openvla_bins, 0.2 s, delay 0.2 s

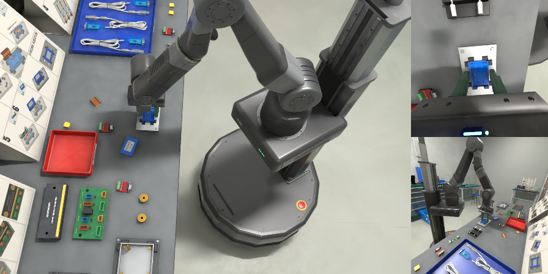R -185 -80 1312, -7 46 88, 100 4 6, 41. Base. Camera 1162, 7 -46 -88

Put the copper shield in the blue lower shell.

128 126 125 128 128 128 111 128 128 128
